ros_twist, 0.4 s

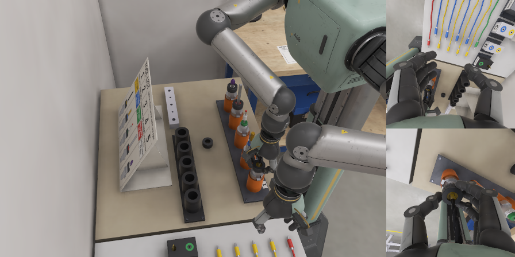R 302 130 1000, 1 -6 -100, 30 -95 6, 35, tips 0 -24 144, 23 18 145, 0 29 147, -23 16 145. L 416 385 1135, -1 0 -100, 100 0 -1, 56, tips 0 38 145, 23 -36 146, 0 -36 147, -23 -36 146. Base. Camera 760 699 1951, -24 -62 -74, -94 35 1

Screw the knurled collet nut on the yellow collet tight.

right_twist: {linear: {x: 0.007, y: -0.001, z: -0.001}, angular: {x: -0.02, y: 0.01, z: -1.97}}
right_gripper: {position: 0.020}
right_thumb: {thumb_x: 0.000, thumb_y: 0.000, thumb_z: 0.000}
right_index: {index_x: 0.000, index_y: 0.000, index_z: 0.000}
right_middle: {middle_x: 0.000, middle_y: 0.000, middle_z: 0.000}
right_ring: {ring_x: 0.000, ring_y: 0.000, ring_z: 0.000}
left_twist: {linear: {x: 0.000, y: 0.000, z: 0.000}, angular: {x: 0.00, y: 0.00, z: 0.00}}
left_gripper: {position: 0.056}
left_thumb: {thumb_x: 0.000, thumb_y: 0.000, thumb_z: 0.000}
left_index: {index_x: 0.000, index_y: 0.000, index_z: 0.000}
left_middle: {middle_x: 0.000, middle_y: 0.000, middle_z: 0.000}
left_ring: {ring_x: 0.000, ring_y: 0.000, ring_z: 0.000}
cmd_vel: {linear: {x: 0.000, y: 0.000}, angular: {z: 0.000}}
